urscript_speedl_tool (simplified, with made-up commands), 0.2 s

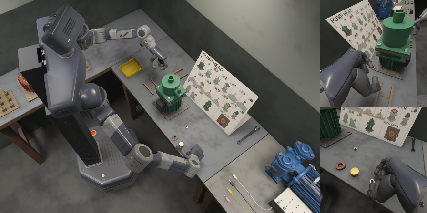R 114 1446 577, -31 90 31, 71 0 70, 13, tips 17 28 107, 17 67 108, 6 43 74, -10 40 66, -21 39 59. L -52 1299 1044, -13 86 -49, -97 0 26, 13, tips 17 -27 106, 18 -66 108, 6 -44 74, -10 -40 66, -21 -39 60. Base. Camera 1466, -3 86 52, 100 3 0

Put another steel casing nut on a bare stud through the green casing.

right: speedl(in_tool([-0.015, -0.005, 0.048, -0.03, -0.01, 0.01]), a=5)
right: rq_move(226)
right: set_thumb([0.002, 0.013, 0.000])
right: set_index([0.003, -0.012, 0.000])
right: set_middle([0.000, 0.000, 0.000])
right: set_ring([0.000, 0.000, 0.000])
right: set_little([0.000, 0.000, 0.000])
left: speedl(in_tool([0.000, 0.000, 0.000, 0.00, 0.00, 0.00]), a=5)
left: rq_move(221)
left: set_thumb([0.000, 0.000, 0.000])
left: set_index([0.000, 0.000, 0.000])
left: set_middle([0.000, 0.000, 0.000])
left: set_ring([0.000, 0.000, 0.000])
left: set_little([0.000, 0.000, 0.000])
set_base([0.000, 0.000, 0.00])
